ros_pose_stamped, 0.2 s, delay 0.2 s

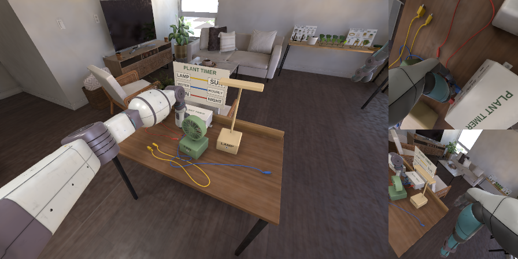R 536 -397 514, 1 0 -100, 100 0 1, 119, tips 21 -14 152, 30 130 154, 6 130 155. L 944 72 61, 48 -61 -63, 56 -33 76, 0, tips 24 -67 145, 31 -90 157, 9 -54 93. Base. Camera 190 6 670, 75 5 -66, 7 -100 0
right_pose: {position: {x: 0.5362, y: -0.3967, z: 0.5142}, orientation: {x: 0.707, y: 0.707, z: 0.002, w: 0.001}}
right_gripper: {position: 0.1190}
right_thumb: {thumb_x: 0.0213, thumb_y: -0.0136, thumb_z: 0.1519}
right_index: {index_x: 0.0299, index_y: 0.1296, index_z: 0.1536}
right_middle: {middle_x: 0.0058, middle_y: 0.1303, middle_z: 0.1545}
left_pose: {position: {x: 0.9439, y: 0.0721, z: 0.0612}, orientation: {x: 0.812, y: 0.393, z: 0.090, w: 0.422}}
left_gripper: {position: 0.0000}
left_thumb: {thumb_x: 0.0235, thumb_y: -0.0672, thumb_z: 0.1447}
left_index: {index_x: 0.0308, index_y: -0.0901, index_z: 0.1571}
left_middle: {middle_x: 0.0086, middle_y: -0.0544, middle_z: 0.0929}
base: {forward: 0.0000, left: 0.0000, turn_left: 0.000}

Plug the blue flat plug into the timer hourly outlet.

right_pose: {position: {x: 0.5362, y: -0.3968, z: 0.5143}, orientation: {x: 0.707, y: 0.707, z: 0.002, w: 0.001}}
right_thumb: {thumb_x: 0.0212, thumb_y: -0.0135, thumb_z: 0.1519}
right_index: {index_x: 0.0300, index_y: 0.1295, index_z: 0.1536}
left_pose: {position: {x: 0.9485, y: 0.0697, z: 0.0610}, orientation: {x: 0.819, y: 0.388, z: 0.102, w: 0.411}}
left_gripper: {position: 0.0003}
left_thumb: {thumb_x: 0.0272, thumb_y: -0.0774, thumb_z: 0.1390}
left_index: {index_x: 0.0296, index_y: -0.0750, index_z: 0.1546}
left_middle: {middle_x: 0.0086, middle_y: -0.0543, middle_z: 0.0933}
base: {forward: 0.0001, left: -0.0001, turn_left: 0.000}
